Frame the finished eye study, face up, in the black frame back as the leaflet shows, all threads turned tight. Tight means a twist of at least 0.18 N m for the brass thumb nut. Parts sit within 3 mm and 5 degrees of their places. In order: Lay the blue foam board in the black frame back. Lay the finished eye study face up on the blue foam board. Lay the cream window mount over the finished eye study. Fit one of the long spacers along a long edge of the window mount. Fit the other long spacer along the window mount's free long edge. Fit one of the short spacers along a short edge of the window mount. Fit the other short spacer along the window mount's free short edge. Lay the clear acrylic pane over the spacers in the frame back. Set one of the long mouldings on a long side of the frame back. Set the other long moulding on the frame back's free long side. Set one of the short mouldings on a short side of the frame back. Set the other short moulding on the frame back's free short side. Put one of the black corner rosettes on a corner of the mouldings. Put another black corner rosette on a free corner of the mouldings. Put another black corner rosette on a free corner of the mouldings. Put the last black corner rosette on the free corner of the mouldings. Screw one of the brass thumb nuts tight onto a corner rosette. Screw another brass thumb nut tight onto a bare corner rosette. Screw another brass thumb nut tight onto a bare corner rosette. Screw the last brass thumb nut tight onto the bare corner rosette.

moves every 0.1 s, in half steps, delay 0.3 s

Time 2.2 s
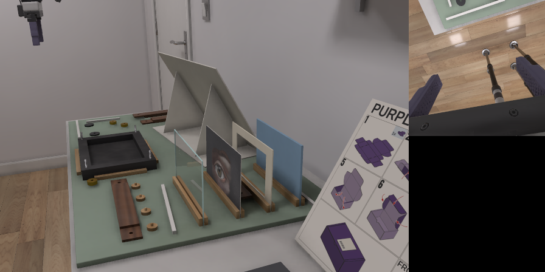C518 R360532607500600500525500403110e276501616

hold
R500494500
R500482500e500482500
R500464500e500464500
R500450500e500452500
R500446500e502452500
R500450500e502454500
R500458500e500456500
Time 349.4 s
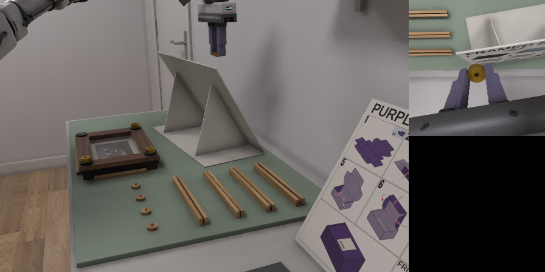C518 R504536527500600500447499585023e415486525

R408548529500460500500e406516518
R406548527500460500500
R408550529500460500500
R408550529500460502500
R408550529500460502500
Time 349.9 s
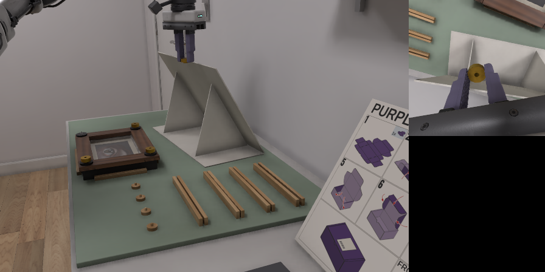C518 R482542535500600500421500561023e393489532

R408550527500460500500
R408550529500460500500
R406550529500460500500
R408548529500460500500
R408548529500460500500
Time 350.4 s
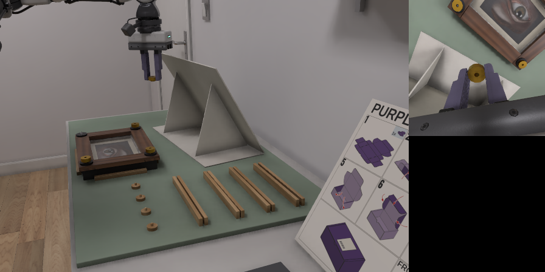C518 R458555542500600500405500530023e369492531

R408548529500460502500
R406550529500460502500
R408550529500460500500
R408550527500460500500
R408548527500460500500e439524467
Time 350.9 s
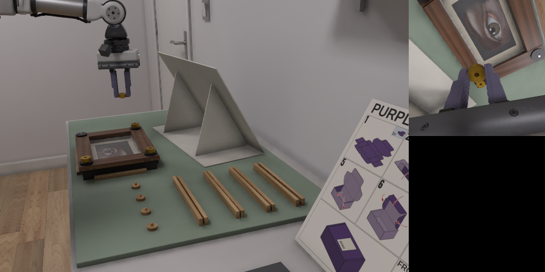C518 R435568549500600500400500494023e349495526

R410548527500462500500
R414546526500464500500
R434534521500472500500
R457522515500482500500
R481510507500492502500
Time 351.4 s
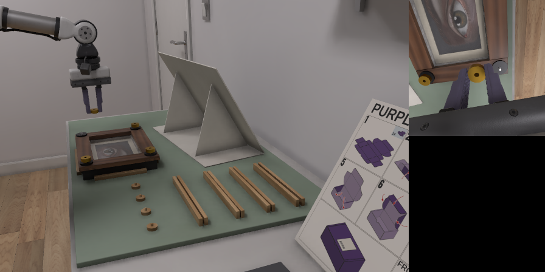C518 R411580556500600500408500460023e333500518

R494504501
hold
hold
R497512506
R494526509500500498500
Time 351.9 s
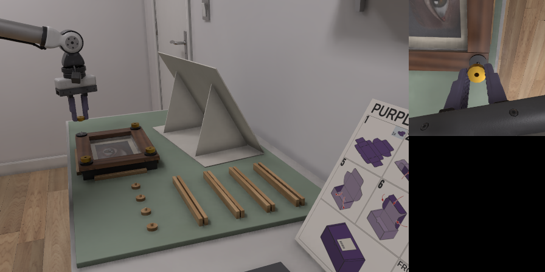C518 R401586559499600499415499447023e328502514

R492536511
R492534511
R497524508
R500516502502500500500
R500512500
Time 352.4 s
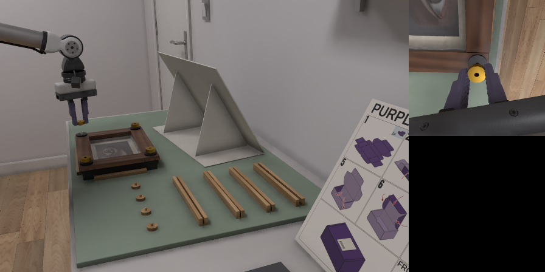C518 R400590560500600499415500447023e327505515

R500510500
R500510500
R500510500
hold
hold
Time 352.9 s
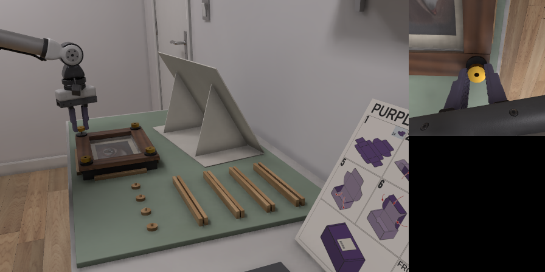C518 R400595561500600500415500447023e328507515

hold
hold
R500502500500546500500
R500502500500592500500
R500502500500616500500
R498502500500618500500
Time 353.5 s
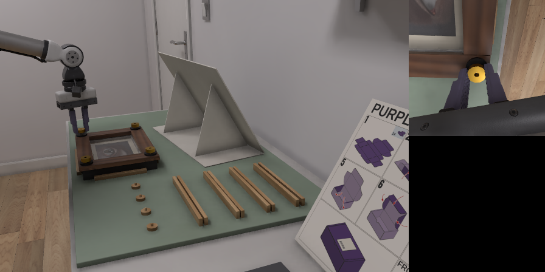C518 R400596561500600500414500448023e328508516

R498502500500618500500
R498502500500618500500
R498502500500618500500
R498502500500618500500
R498502500500618500500e498510500
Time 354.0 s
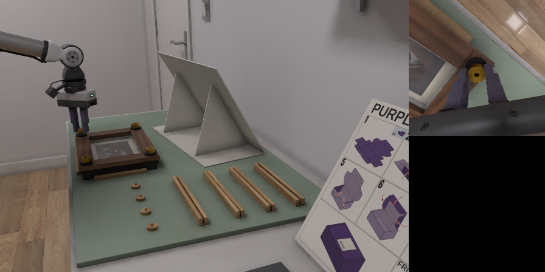C518 R400596561501600500411501545023e327509515

R498502500500618500500
R498502502500618500500
R496502501500618500500
R496502501500618500500
R498502502500618500500
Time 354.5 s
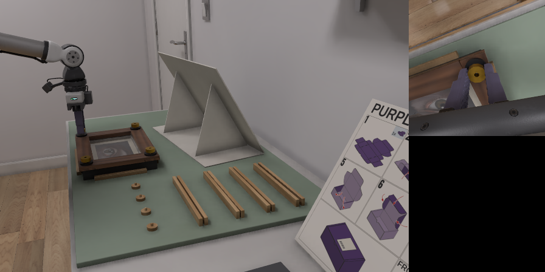C518 R400596561500600499494501600023e327510516

R498502502500618500500
R498502502500618500500
R498502502500618500500
R498502502500618500500
R497502504500618500500
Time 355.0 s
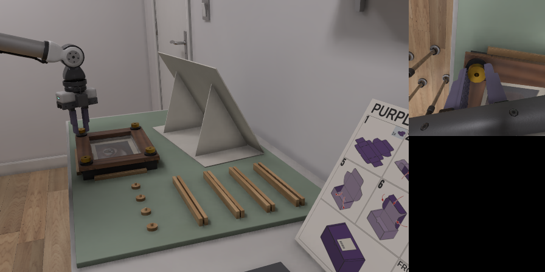C518 R400596561500600499583501555023e327511516

R497502504500618500500
R497502504500618500500
R498502502500610500500
R500502502500572500500
R500502502500530500500
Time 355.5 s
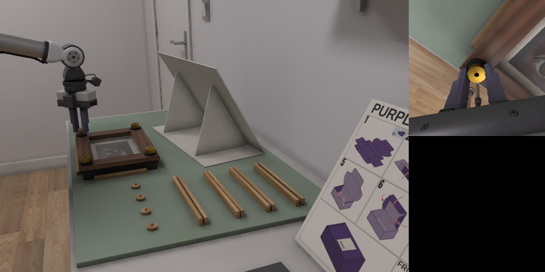C518 R400596561499600499590500456023e327511516

hold
hold
R500502502500498500510
hold
hold
hold
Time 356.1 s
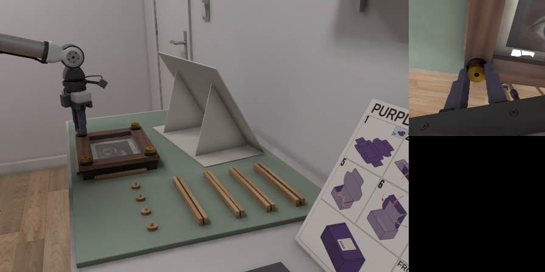C518 R400596561499600500563500422023e327511516

R500500500500492500500
R500498500500454500500e494506497
R500500500500412500500
R500500500500388500500
R500500500500382500500
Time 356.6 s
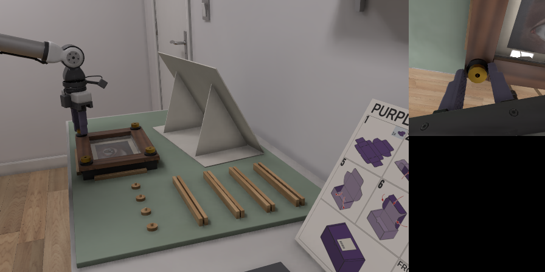C518 R400596561499600500567500426033e327511516

R500500500500382500500
R500500500500382500500
R500500500500382500500
R500500500500382500500e500502500
R500500500500382500500
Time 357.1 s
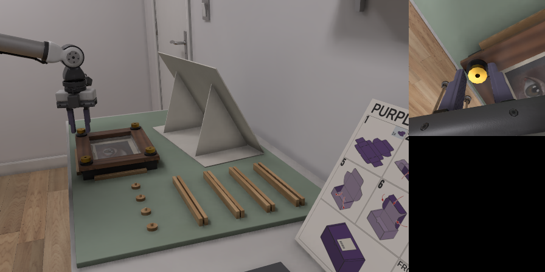C518 R400596561499600499599501515033e327511516

R500500500500382500500
R500500500500382500500
R500500500500382500500e500502500
R500500500500382500500
R500500500500382500500
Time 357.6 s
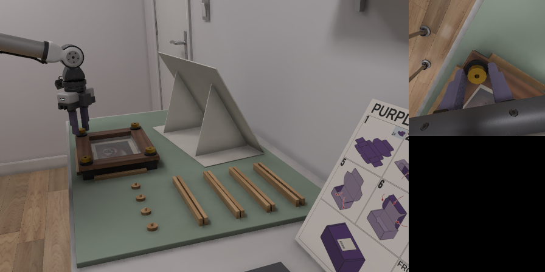C518 R399596561500600499537501593033e327511516

R500500500500382500500
R500500500500382500500
R500500500500382500500
R500500500500382500500e500500500
R500500500500382500500
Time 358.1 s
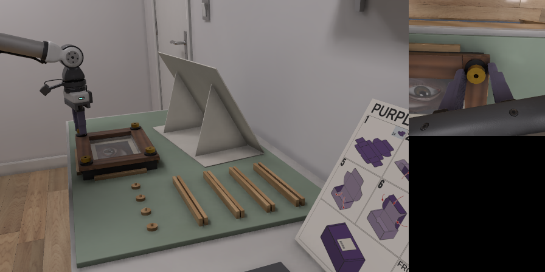C518 R400596561501600499438501579033e327510515

R500500500500382500500
R500500500500382500500
R500500500500382500500
R500500500500384500500
R500500500500384500500e500500500
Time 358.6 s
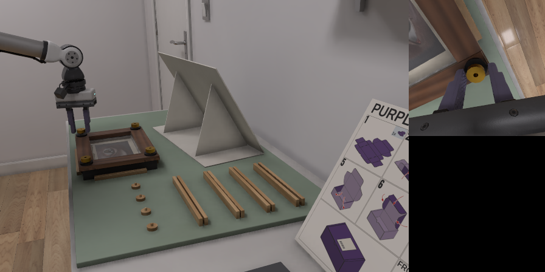C518 R399596561501600500401501487033e327509515

R500500500500382500500
R500500500500382500492
R500500500500382500500
R500500500498398500500
R500500500498474500500
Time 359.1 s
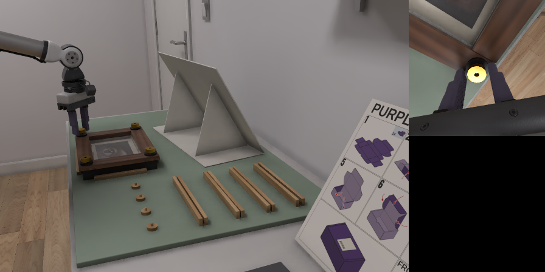C518 R399596561500600501461501408033e327508515

R502500502500558500492
R500500502502608500500
R500500502502618500500
R500500502500618500500
R500500500500618500492e498512500
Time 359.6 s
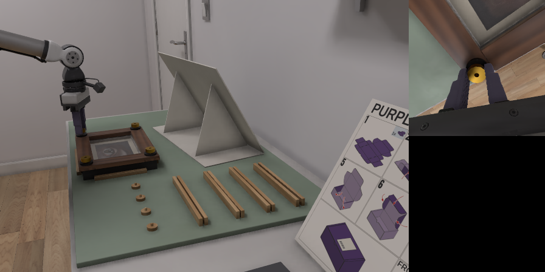C518 R400596561500600500483500401023e328507516

R500500500502618500500
R500500500500618500500
R500500500500618500500
R498500500500618500500
R498500500500618500500
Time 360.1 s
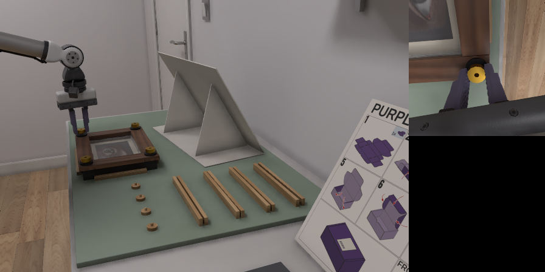C518 R400596561500600500406500465023e328509516

R498500500500618500500
R498498500500618500500
R498498500500618500500
R498498500500618500500
R498498500500618500500
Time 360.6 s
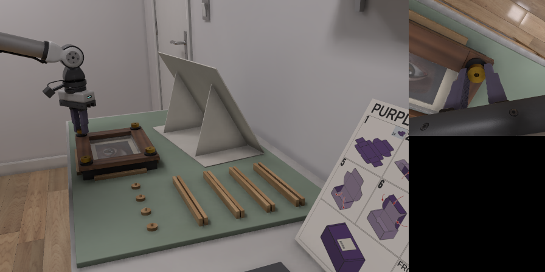C518 R400596561500600499423501563023e327509516

R498498500500618500500
R496498501500618500500
R496498501500618500500e494510497
R496498501500618500500
R498498502500618500500
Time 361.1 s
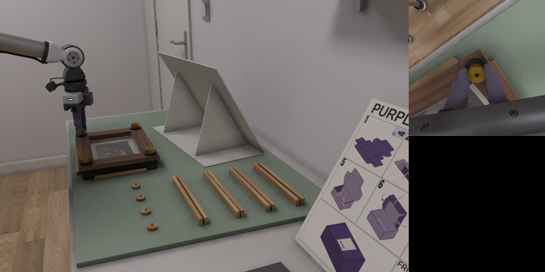C518 R400597561500600499516501599023e327510516

R498498502500618500500
R498498502500618500500
R498498502500618500500
R497498504500618500500
R497498504500618500500
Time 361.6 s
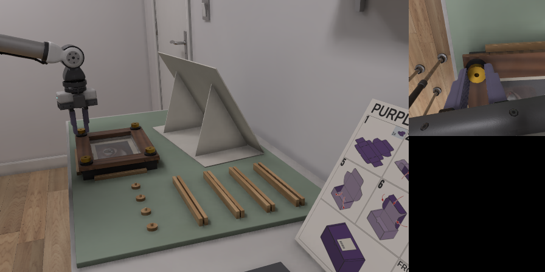C518 R400597560500600499593501536023e327511516

R497498504500618500500
R500498502500610500510
R500498502500570500500
R500498502500528500500
hold
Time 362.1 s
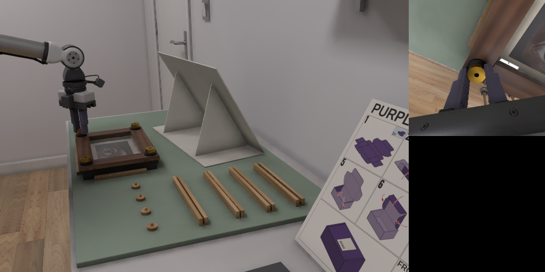C518 R400597561499600499578500438023e327512516

hold
R500500500500500500500
R500500500
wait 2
R500500500500454500500
R500500500500406500500
